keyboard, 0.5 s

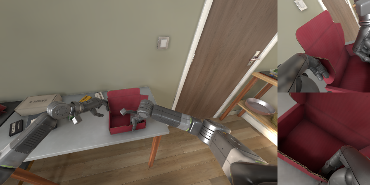R -30 576 356, -14 93 -33, -25 29 92, 0, tips 15 31 124, 22 44 123, 5 44 121, -10 43 56, -22 42 51. L -197 469 394, 32 92 22, -58 37 -73, 28, tips 15 -24 125, 23 -66 125, 6 -69 125, -10 -40 66, -21 -39 59. Base. Head -14 37. Camera 1390, 1 63 77, 100 -1 0

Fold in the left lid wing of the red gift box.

R> d1 L> d42 f3 w52 i11 e3 j7 z2 index 0 -1 1 middle 1 -1 1
